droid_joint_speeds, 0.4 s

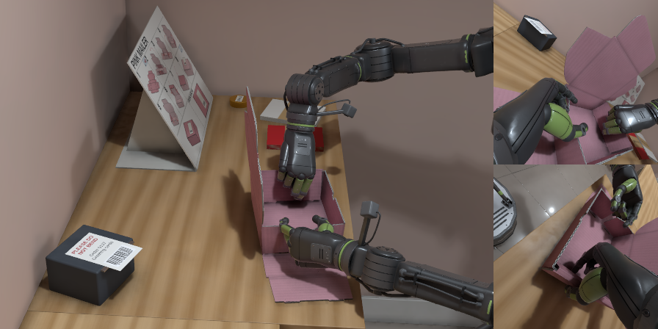R joints 72 31 -74 85 82 -74 -43, 522 -100 29, 14 -27 -95, 1 96 -27, 19, tips 15 22 124, 17 61 123, 6 51 69, -11 43 56, -22 41 51. L joints 34 47 -52 95 121 -13 18, 538 89 73, 5 -98 -18, -100 -6 3, 28, tips 15 -17 124, 15 -77 126, 6 -43 74, -10 -41 66, -22 -39 59. Torso joints 351. Base. Camera 748 1318 872, -7 -87 -48, -100 7 3

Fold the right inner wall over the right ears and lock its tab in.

[-0.01, 0.02, 0.00, 0.01, 0.00, 0.00, -0.01, 1.00, 0.002, 0.052, -0.015, 0.005, -0.032, -0.010, 0.000, -0.015, 0.008, 0.001, -0.005, 0.017, 0.000, -0.004, 0.012, 0.00, 0.00, 0.00, 0.00, 0.00, 0.00, 0.00, 0.71, 0.000, 0.000, 0.000, 0.000, 0.000, 0.000, 0.000, 0.000, 0.000, 0.000, 0.000, 0.000, 0.000, 0.000, 0.000, 0.000, 0.000, 0.000, 0.000]
